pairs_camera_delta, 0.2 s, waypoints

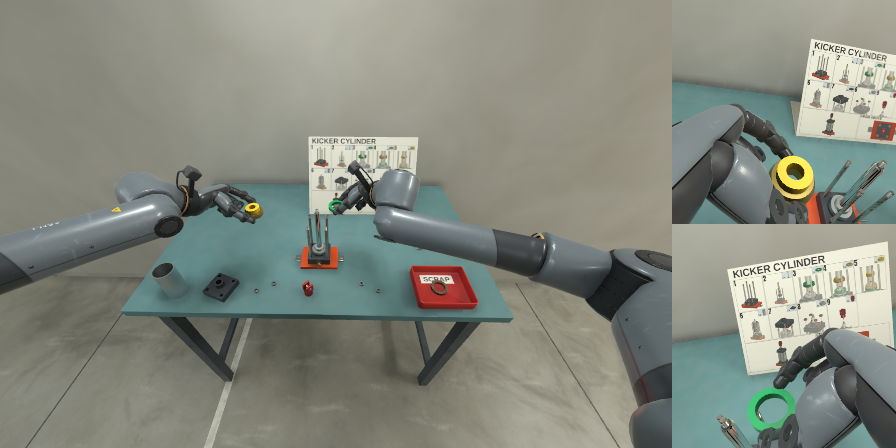R 16 -52 656, -66 42 62, 35 -56 75, 26, tips 17 16 123, 26 72 125, 6 44 70, -13 41 62. L -218 -30 614, 71 47 52, 21 57 -80, 25, tips 16 -18 124, 26 -75 125, 6 -45 63, -14 -43 56. Base. Head 0 42. Camera 634, 0 -74 -67

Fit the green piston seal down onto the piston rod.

R: position x=-39 y=-10 z=-6 rotation rx=-0.1 ry=-4.3 rz=-4.0 grip=-15 thumb thumb_x=+1 thumb_y=+4 thumb_z=+0 index index_x=+0 index_y=-4 index_z=-1 middle middle_x=+0 middle_y=+0 middle_z=+0 ring ring_x=+0 ring_y=+0 ring_z=+0 | L: position x=+0 y=+0 z=+0 grip=-15 thumb thumb_x=+2 thumb_y=-13 thumb_z=-2 index index_x=-1 index_y=+12 index_z=-2 middle middle_x=+0 middle_y=+0 middle_z=+0 ring ring_x=+0 ring_y=+0 ring_z=+0 | base forward=+0 left=+0 turn_left=+0.0 | head pan=+0.1 tilt=+0.0
